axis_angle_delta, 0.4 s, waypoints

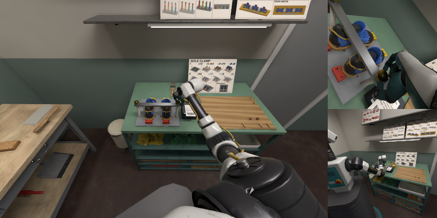R 544 -435 152, 0 1 -100, 100 -1 0, 17, tips 17 25 107, 18 68 108, 7 44 70, -10 42 62, -21 41 55. Base. Head -30 45. Camera 62 -47 710, 61 -35 -71, -50 -87 0

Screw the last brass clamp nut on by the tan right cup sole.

position: 0.0 0.0 0.0; rotation: -0.68 0.30 -0.67 0.1; gripper: 1.6; thumb: -1.4 0.1 0.0; index: 1.3 -0.2 0.0; middle: 0.0 0.0 0.0; ring: 0.0 0.0 0.0; little: 0.0 0.0 0.0
base: 0.0 0.0 0.0
head: 0.1 0.0
